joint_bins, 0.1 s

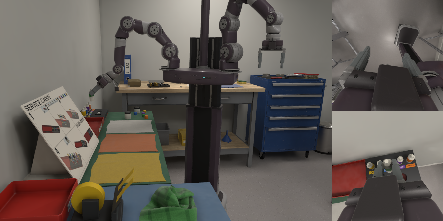R joints 65 37 29 108 0 -41 -1, 267 -628 159, 32 -67 -67, -90 -43 1, 26. L joints 56 -10 18 122 0 50 -57, 201 403 355, 0 1 -100, -1 -100 -1, 94. Torso joints 842. Base. Camera 1664 392 431, -91 -34 -22, -35 94 1

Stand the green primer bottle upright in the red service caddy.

128 134 128 121 127 126 129 50 128 128 128 128 128 128 128 255 128 128 128 128
